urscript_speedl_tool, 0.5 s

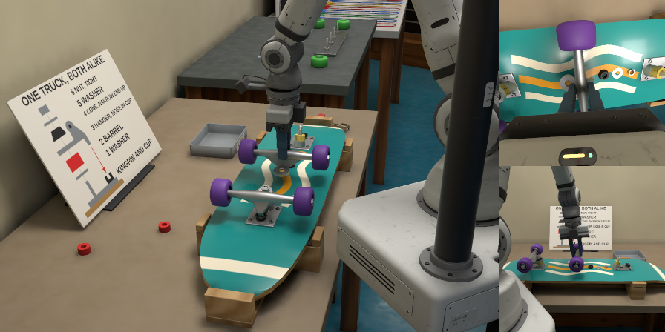R 60 533 1204, 2 99 11, 27 -11 96, 20. Base. Camera 1489, -1 43 90, 100 3 0

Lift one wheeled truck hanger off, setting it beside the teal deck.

speedl(in_tool([-0.001, -0.004, 0.031, -0.01, -0.01, 0.00]), a=5)
rq_move(254)
set_base([0.000, 0.000, 0.000])
